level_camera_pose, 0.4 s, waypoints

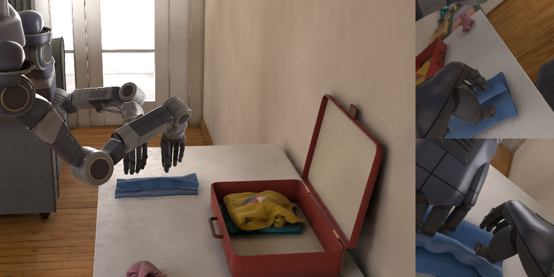R -112 793 1872, -5 100 -6, -9 5 99, 29, tips 15 26 124, 21 68 125, 4 71 125, -12 70 121, -28 71 109. L -230 796 1855, -4 99 -12, -17 11 98, 32, tips 15 -24 125, 21 -69 126, 4 -73 125, -13 -69 122, -28 -72 109. Base. Camera 858, 1 35 94, 100 -2 0
R472698718495600494491505599029t500500500i500500500m500500500r500500500l500500500 L442699714496599488483511598032t500500500i500500500m500500500r500500500l500500500 B500500500

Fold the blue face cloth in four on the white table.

R469702721495600493491506599018t500505501i500494500m500492500r500494500l500494500 L441703716497598483484517597018t500493500i500506500m500508500r500506500l500506500
